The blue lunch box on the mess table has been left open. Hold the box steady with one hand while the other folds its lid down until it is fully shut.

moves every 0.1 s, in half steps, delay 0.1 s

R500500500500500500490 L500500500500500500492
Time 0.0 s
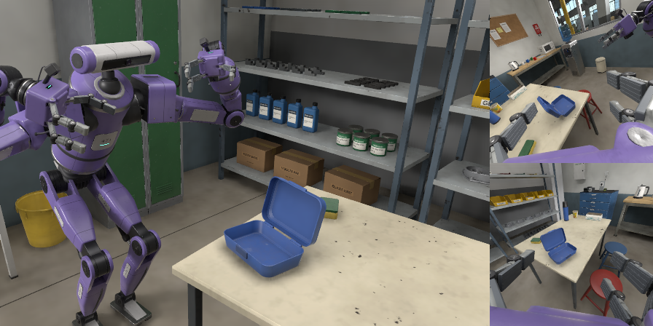C521 R418571484592537491480525405128e304610491 L473561589502527404401513502128e489615691

R510514505 L508512493
R527534514500500500475 L521532482500500500481
R544554523 L534552471
R556568530500500500461 L542566465500500500473
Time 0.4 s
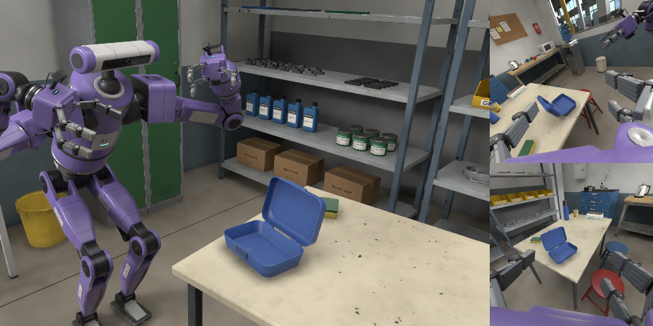C521 R422576487592537491480525405122e304611491 L476566587502527404401513502118e488618691

R560574532 L545572463
R561576534500500500476 L547572461500500500487
R561576534502500502500 L547572461502498500500
R560576532504502504477e531496482 L547572459504494500484
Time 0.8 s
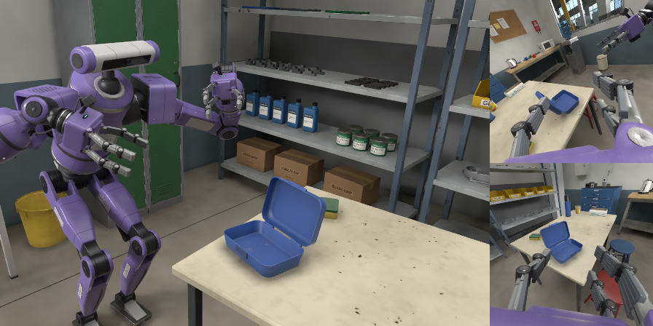C521 R435593494592538490480525405074e305612491 L486581578501528404401513503086e484629690

R560576530511506509500e552496474 L547572459510490499500
R560576530519510519477e576500467 L547572459518484501484
R562576530524512522500 L547572459522480500500
R562578528524512522483 L547572459522478500488
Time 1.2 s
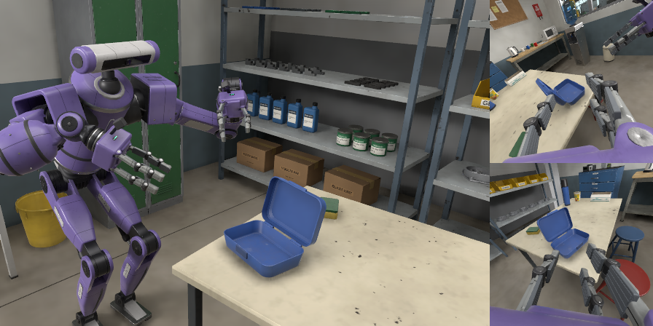C521 R449609500587548490472532409043e317611485 L496597569509537408401513495062e484630690

R562580526524512524500 L549570456522478498500
R564578526524512524500 L549570454522480498500
R564576524524512524500 L547568453522480500500
R564578522524512524500 L547564451522478500500e544458443
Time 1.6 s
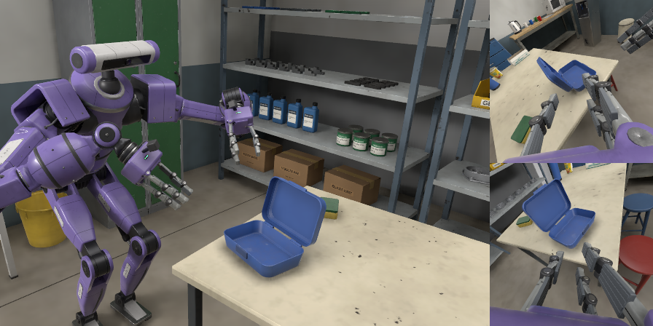C521 R463627506577564493458541419033e341620482 L507613558523552417403515483055e491619687

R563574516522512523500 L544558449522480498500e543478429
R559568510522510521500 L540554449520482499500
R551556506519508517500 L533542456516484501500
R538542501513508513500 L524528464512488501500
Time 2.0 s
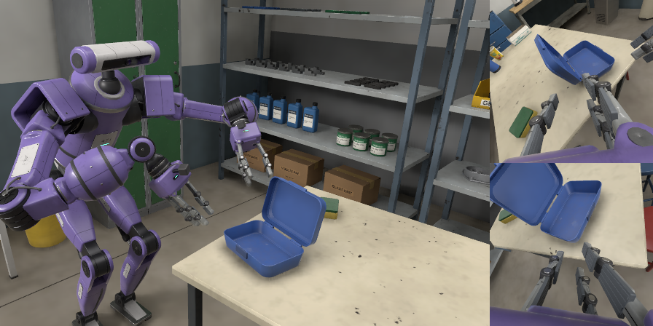C521 R476643509564577499444546431033e361627484 L516626547533564431406519472055e500614672

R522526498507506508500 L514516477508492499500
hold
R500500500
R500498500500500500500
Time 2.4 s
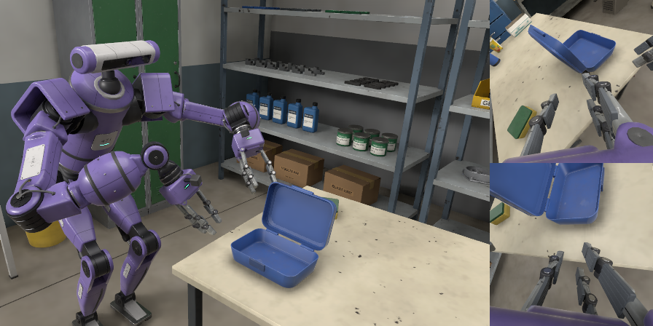C521 R480647509560580500440546435033e368629486 L518629543537567436407520468055e503616662

hold
hold
R499496482500494500500 L493498492500494500500
R497490456500488500500 L482496479500488500500
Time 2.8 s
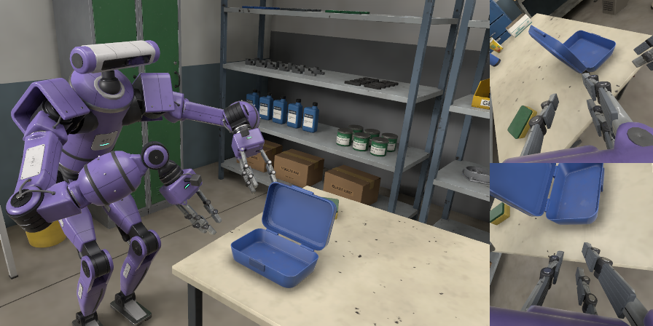C521 R480647509560580501440546434033e368629486 L518629543537567436408520468055e502616662

R499488428502480500500 L475496462500480500500
R504490410502474500500 L472498450500474500500
R512500421502476500500 L481500453500476500500
R523514452500482498500 L496506466500482500500
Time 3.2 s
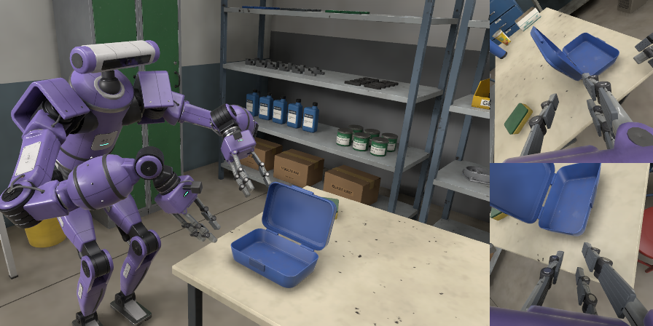C521 R480645495559580510449546427033e365625484 L514628536545567441413520456055e504620648

R531524484498490498500 L510512475500488500500
R534530498 L518516475
R532528502 L522520472
R526522502500500500495 L526524470500502500490
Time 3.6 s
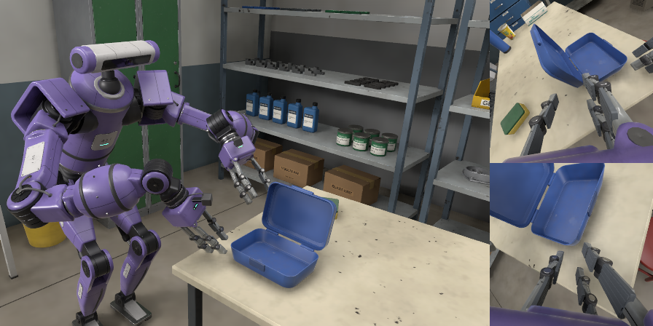C521 R487651489558580515456546423033e370626485 L515631528551567446417520447055e504623637

R520512503500500500500 L526524468
R514508501500502500490 L524520472
R510508503 L519516479
R508502501 L513514483
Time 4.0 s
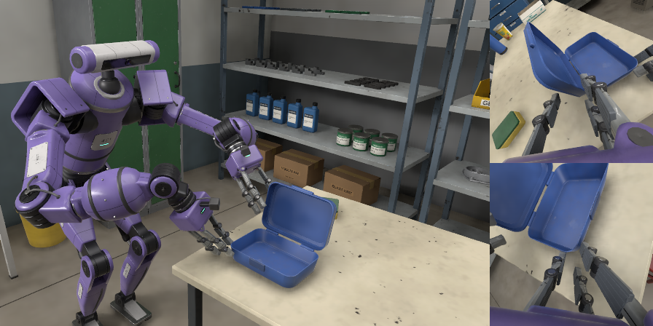C521 R491653489558580515456546423023e374626487 L520635523550567446417520448047e503625633

L507508489
hold
hold
hold
R502502500 L493502492
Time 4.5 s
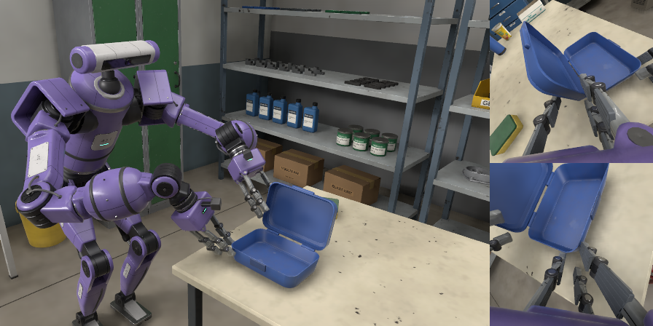C521 R492653489558580515456547423022e375626487 L522637520550567446417520448045e503626632

L487506485500498498500
L484510479502504494500
L486514477505510488500
R504502502 L488514479509514481500
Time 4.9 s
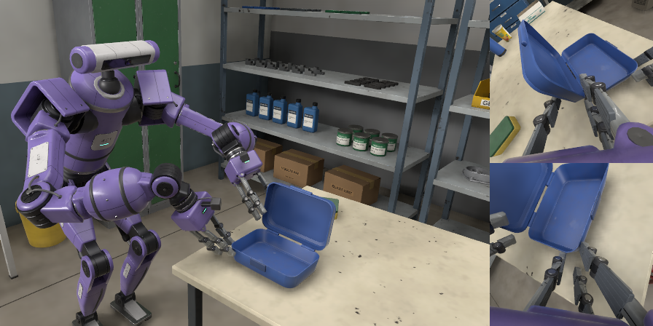C521 R492653489558580515456547423022e375626487 L520638517551566445417522449045e502627629

L486510477511516479509
L486506479510516477500
R502504502 L489502481512516475515
L489502483512516475500
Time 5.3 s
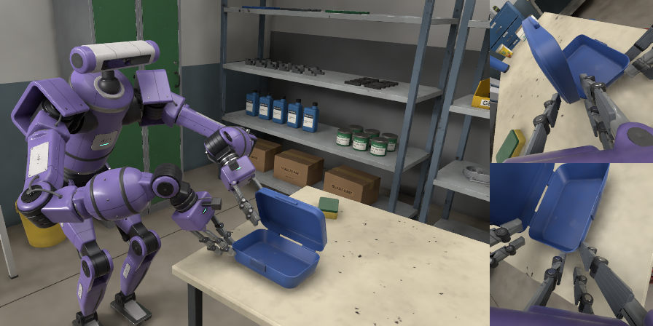C521 R492653489558580515456546423022e375626487 L517640513555562444417539460048e502626626

L489502485512516475503
L491504485512516475500
R504504502 L491504485512516477500
L487508485513516481500
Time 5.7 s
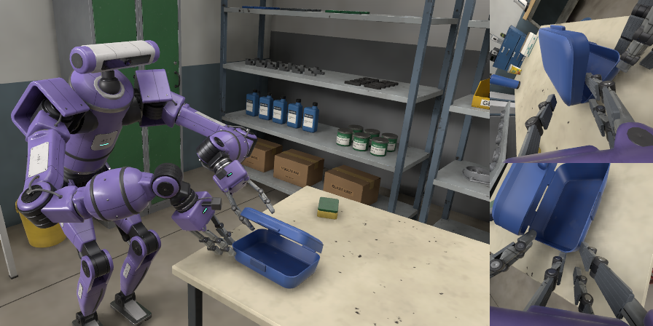C521 R492653489558580515456546423022e375626487 L515641510560557443421556473063e502625623

L487512487511516483500
L489512493515516483500
L490508497519518483500
L484502503519520483500
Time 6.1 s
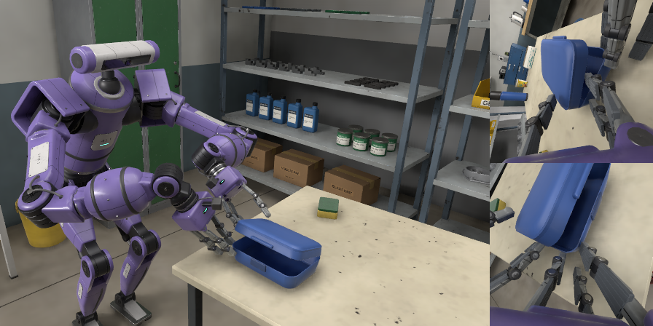C521 R492653489558580515456546423022e376626487 L512643507561553441430570491063e502624621

L482502507519518483500
L488514503519516487500
R504506500 L498524496517514491500
L504522494512508495500
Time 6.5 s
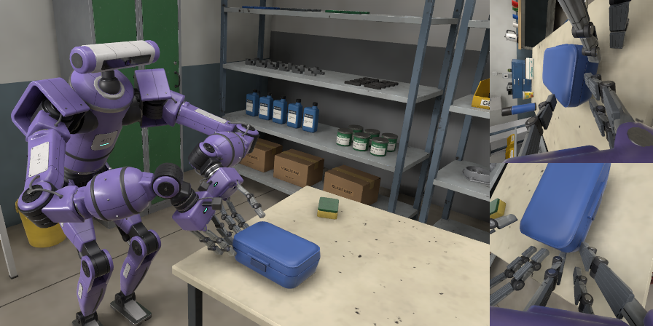C521 R492653489558580515456546423022e376626487 L509644507560554441439579511063e503620621

L504516498508504497500
hold
L500506500
hold
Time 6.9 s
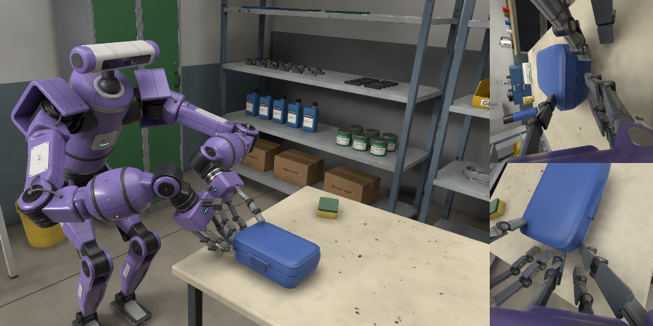C521 R493653489558580515456546423022e376626487 L509647507559556442443580518063e504620621

hold
R490494499500500498516 L498488502500500502510
R472480498500500498540 L497470510500500502532e508476505
R447456494500500500540 L493442537
R429438491500500500540 L486428563500500500540
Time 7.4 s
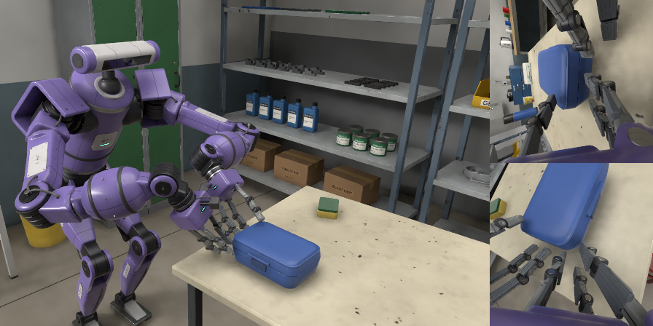C521 R490651489558580515456547423022e373626486 L509645507559556442442580518065e504618621

R419432488500500500540 L485430575500500500540
R419434488500498500540 L485442571500500500532
R433444491502498502540 L486456561
R449460494502498502540 L490468551
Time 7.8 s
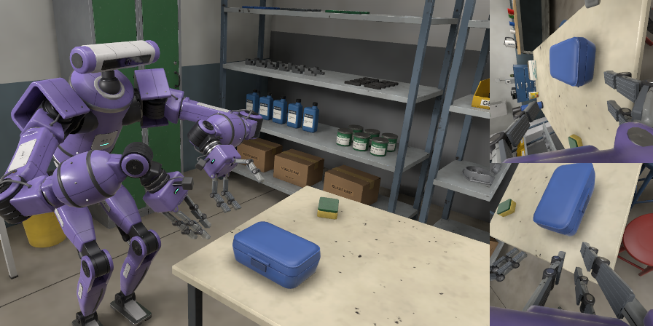C521 R473637486559580514456546423033e359620481 L505630522559556441443580518128e508609632

R474480496500500502540 L496484530
R492494499500500500540
R500500500500500500540
R500500500500500500540 L500500498
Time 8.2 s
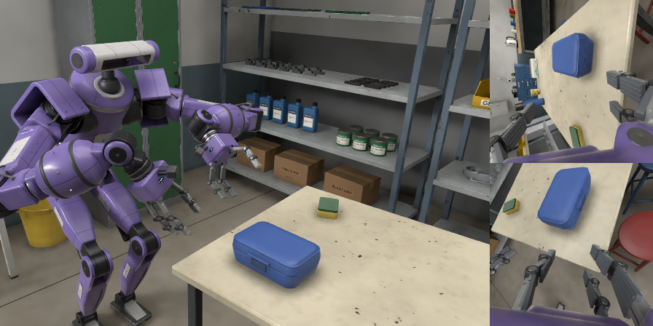C521 R466632486559580514456546423070e353617480 L504625529559556441442580518128e508605638

R500498500500500500540
R500500500500498500526
hold
hold
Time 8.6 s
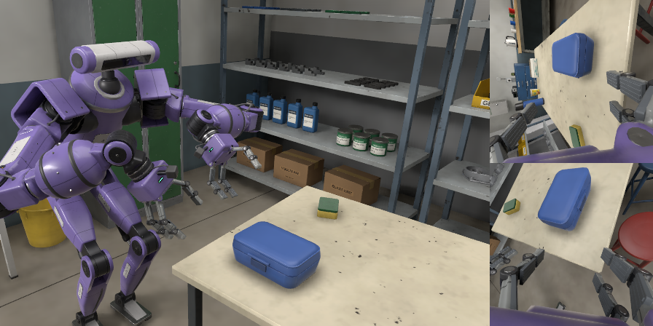C521 R466631486559580515456546423103e353617480 L504625529559556441442580518128e508605638

hold
hold
hold
hold
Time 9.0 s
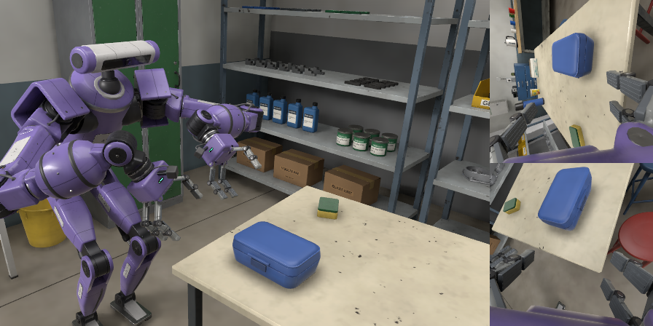C521 R466632486559580515457546423128e353617480 L504625529559556441442580518128e508605638

hold
hold
hold
hold
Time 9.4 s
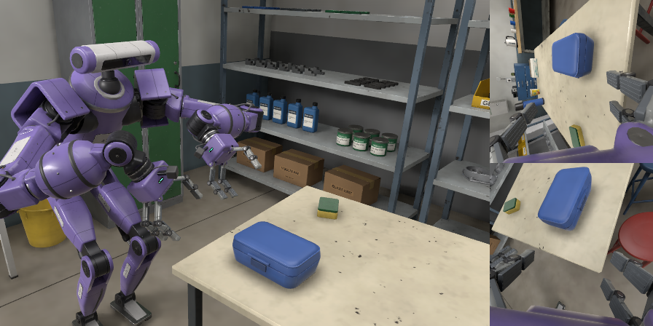C521 R466632486559580515457546423128e353617480 L504625529559556441442580518128e508605638

hold
hold
hold
hold
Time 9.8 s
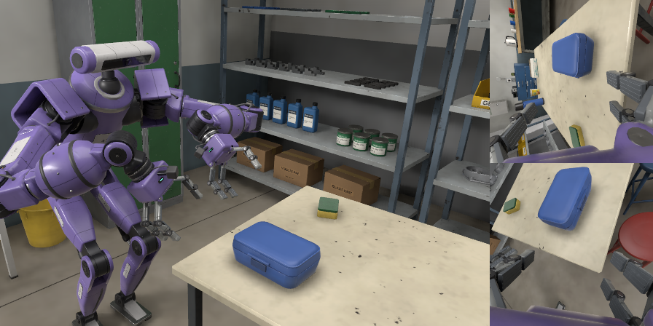C521 R466632486559580515457546423128e353617480 L504625529559556441442580518128e508605638

done
